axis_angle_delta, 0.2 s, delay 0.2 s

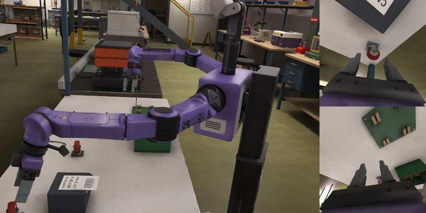R 629 -127 146, -5 34 -94, -99 -15 0, 40. L 420 791 100, 21 26 -94, -80 61 0, 68. Base. Camera -210 1257 626, 39 -86 -33, -90 -44 7

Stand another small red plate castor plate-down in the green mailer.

right position: 0.0 0.0 0.0
left position: 0.2 0.5 -0.5; rotation: 0.95 -0.29 0.14 0.7; gripper: 6.9
base: 0.0 0.0 0.0
